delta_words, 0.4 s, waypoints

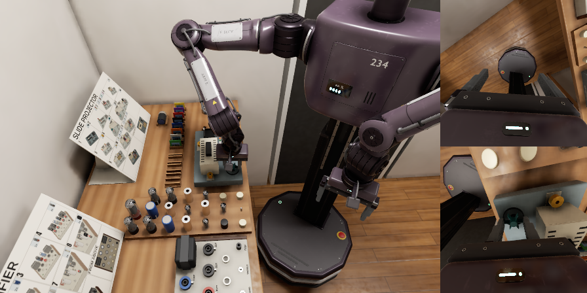R 14 793 647, 1 98 18, -100 0 5, 41. L 310 667 388, 0 100 0, -85 0 52, 110. Base. Camera 864, -3 73 69, 100 4 0

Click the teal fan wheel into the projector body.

R down 8 tipaway 0 close 11 L right 0 B500500500
